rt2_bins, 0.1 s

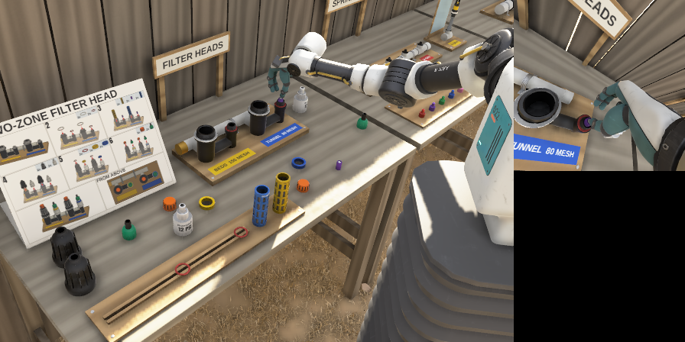R 437 -708 119, 0 -1 -100, 64 -77 1, 25, tips 15 27 125, 23 67 125, 7 67 125, -10 40 66, -21 39 60. Base. Camera 416 720 987, 4 -76 -65, -99 -10 6

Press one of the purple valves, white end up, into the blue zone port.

0 120 136 131 128 128 128 163 128 128 128 128 128 128 128 128 128 128 128 128 128 128 128 128 128 128
